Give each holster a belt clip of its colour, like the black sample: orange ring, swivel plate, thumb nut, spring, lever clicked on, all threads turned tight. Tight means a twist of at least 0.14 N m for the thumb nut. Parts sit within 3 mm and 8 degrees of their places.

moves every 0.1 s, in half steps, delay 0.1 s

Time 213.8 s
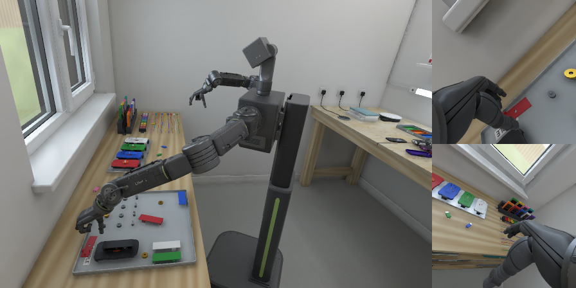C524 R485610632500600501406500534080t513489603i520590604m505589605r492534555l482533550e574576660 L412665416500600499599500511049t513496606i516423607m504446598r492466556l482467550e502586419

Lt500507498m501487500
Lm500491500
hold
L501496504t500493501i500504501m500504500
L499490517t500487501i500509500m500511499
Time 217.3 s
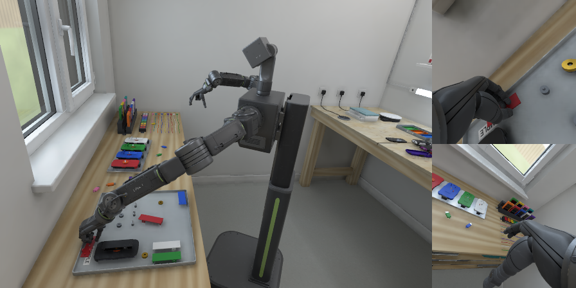C524 R485610632500600501406500534080t513489603i520590604m505589605r492534555l482533550e574576660 L412676417500600501599500516006t513470604i520452605m505451605r492466555l482467550e496590423

L500498516
L500498521
L500498521
L500498521
L498498523i501499500
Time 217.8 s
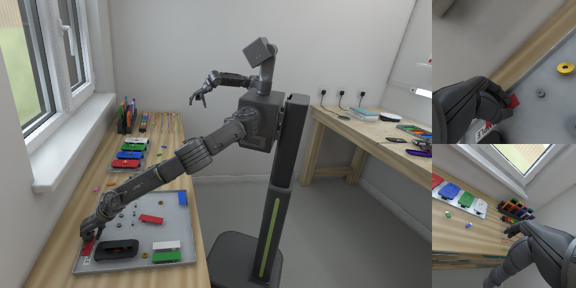C524 R485610632500600501406500534080t513489603i520590604m505589605r492534555l482533550e574576660 L411676420500600501599500516006t513470604i520452605m505451605r492466555l482467550e496590423

L498498523i501499501
L497498521
L498498523i500499501
L498498520
L499498514
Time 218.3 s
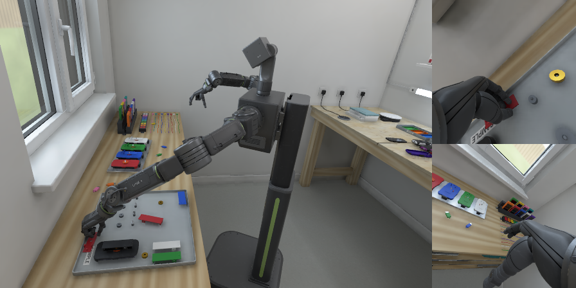C524 R485610632500600501406500534080t513489603i520590604m505589605r492534555l482533550e574576660 L411676424500600501599500516006t513470604i520452606m505451605r492466555l482467550e495590423

L501494507t500504500i500495500m500496500
L503484503t500510500i500488499m500490500
L503474500t500514500i500484499m500486500
L503464495t500512500i500488500m500488501
L502460487i500494500
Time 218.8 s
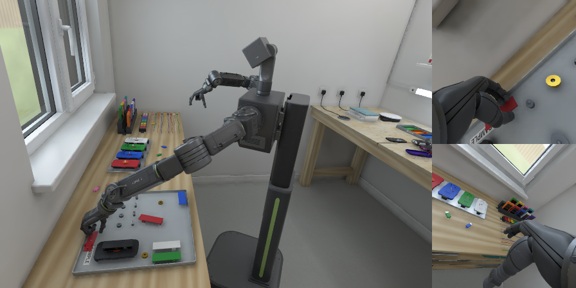C524 R485610632500600501406500534080t513489603i520590604m505589605r492534555l482533550e574576660 L410674426500600500599500516025t513479604i520440605m505442605r492466555l482467550e496589423

L502460475i500499500m500497500
L501464465
L501472457t500501500
L501478457
L502486462
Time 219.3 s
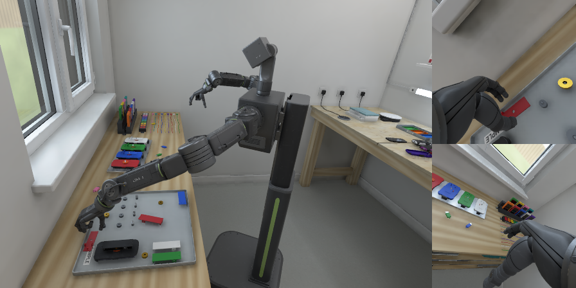C524 R485610632500600501406500534080t513489603i520590604m505589605r492534555l482533550e574576660 L410667421500600500599500516039t513486604i520435605m505435605r492466555l482467550e499587421

L502490469
hold
L501496492
hold
hold
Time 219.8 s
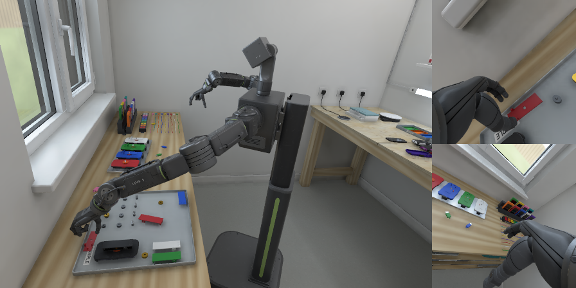C524 R485610632500600501406500534080t513489603i520590604m505589605r492534555l482533550e574576660 L410665415500600501599500516039t513486604i520435605m505435605r492466555l482467550e499587420

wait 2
Lt500501501i499498501m500502500
Lt500507501i498491501m499512494
Lt500516500i495483500m499522481
Lt500520498i495481498m500524466
Lt500517498i495486498m501515466
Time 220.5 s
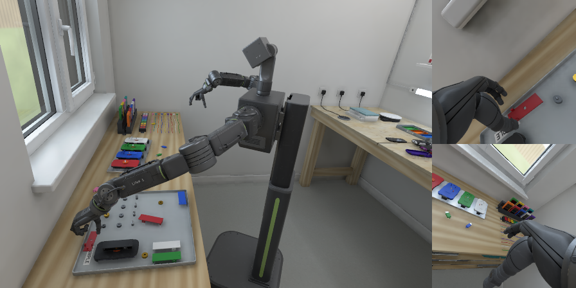C524 R485610632500600501406500534080t513489603i520590604m505589605r492534555l482533550e574576660 L410665415500600501599500516044t512494605i518425606m504448597r492466555l482467550e499587420

L503498500m501506481
hold
Lm500500497
hold
Lt500494501i500506501
L507494502498500501500t500489501i500512501
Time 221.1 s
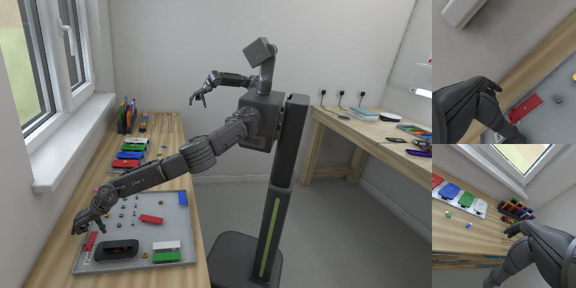C524 R485610632500600501406500534080t513489603i520590604m505589605r492534555l482533550e574576660 L410665415500600501599500516060t512510603i513412604m505463563r492466555l482467550e499587420

L513490502t500485501i500515501
L517490501t500488500i500513500
L520496502t500488500i500513500
L517502501t500487500i500513500
Lt500488500i500512500
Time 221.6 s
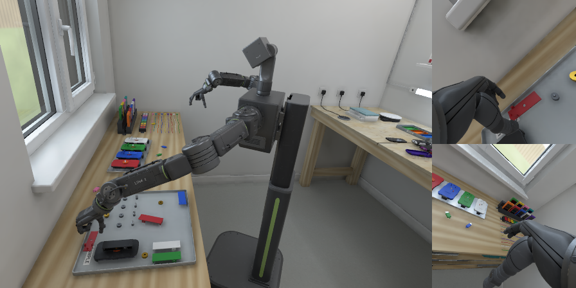C524 R485610632500600501406500534080t513489603i520590604m505589605r492534555l482533550e574576660 L412665415500600500599500516030t513490605i513434605m505463563r492466555l482467550e502587419

Lt500491500i500512500
Lt500491500i500505500
Lt500492500i500505500
Lt500497499i500505499m500500499
Lt500499500i500501500
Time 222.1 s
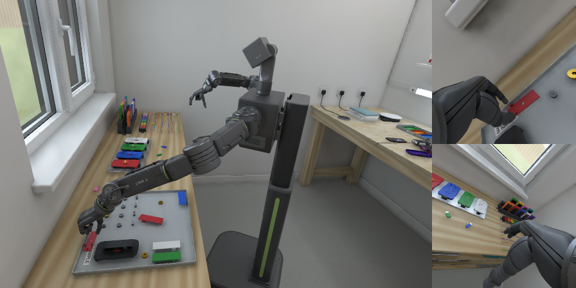C524 R485610632500600501406500534080t513489603i520590604m505589605r492534555l482533550e574576660 L413665415500600500599500516008t513476605i513446605m505463563r492466555l482467550e502587418

hold
Lt500502501i500495501m500500502
Lt500511502i500487502m500500513
Lt500522501i501478502m499486532
Lt500526499i505472499m498460539
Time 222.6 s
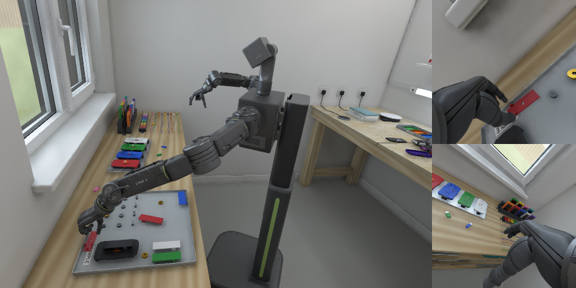C524 R485610632500600501406500534080t513489603i520590604m505589605r492534555l482533550e574576660 L413665415500600500599500516019t513482606i513438607m505464571r492466555l482467550e502587418

Lt500523497i506479497m501450527
Lt500515497i505487497
Lm502482500
hold
hold
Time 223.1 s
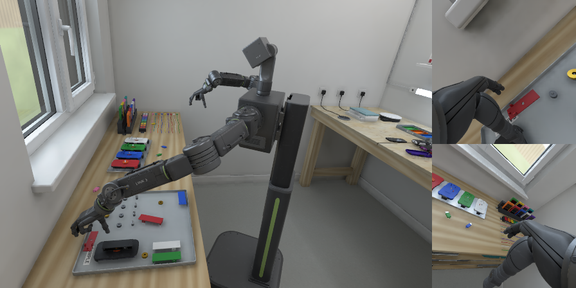C524 R485610632500600501406500534080t513489603i520590604m505589605r492534555l482533550e574576660 L413665415500600500599500516081t512510603i520411604m505412605r492466555l482467550e502587418

L498494504t500493501i500502501m500503500
L495492510500502500500t500488501i500508501m500509500
L490494513t500485501i500512501m500512500
L490500513500504500500t500488500i500512500m500512500
L495502510t500488500i500510500m500512500
Lt500487500i500511500m500512500
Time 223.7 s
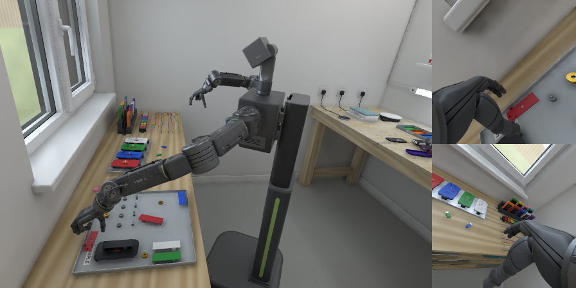C524 R485610632500600501406500534080t513489603i520590604m505589605r492534555l482533550e574576660 L411665417500600500599500515059t513495605i520423606m505423605r492466555l482467550e501587419

Lt500485500i500511500m500512500
Lt500488500i500511500m500512500
Lt500490500i500512500m500512500
Lt500491500i500513500m500512500
Lt500497500i500507500m500506500
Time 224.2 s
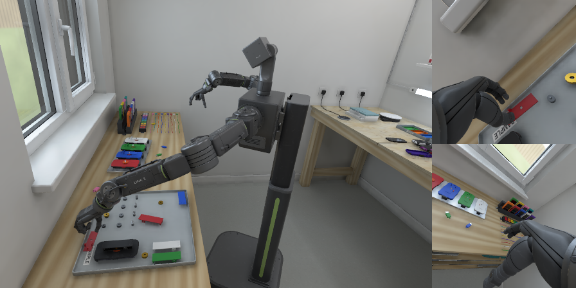C524 R485610632500600501406500534080t513489603i520590604m505589605r492534555l482533550e574576660 L411665417500600500599500514022t512476605i520441606m505442605r492466555l482467550e501587419

Lt500496500i500507500m500505500
Lt500496499i500503499m500502499
Lt500499500m500501500
Lt500499500i500501500m500501500
hold
